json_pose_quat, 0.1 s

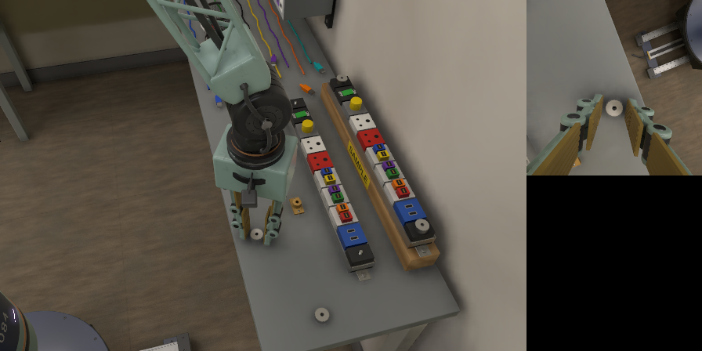R 650 17 29, 0 0 -100, -87 50 0, 36. Base. Camera 532 -459 817, 16 60 -78, 97 -25 1
{"arm": {"position": [0.650, 0.017, 0.029], "rotation": [0.001, -0.500, 0.866, -0.002], "gripper": 0.036}, "base": [0.000, 0.000, 0.000]}

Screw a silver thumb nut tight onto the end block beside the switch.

{"arm": {"gripper": 0.014}}
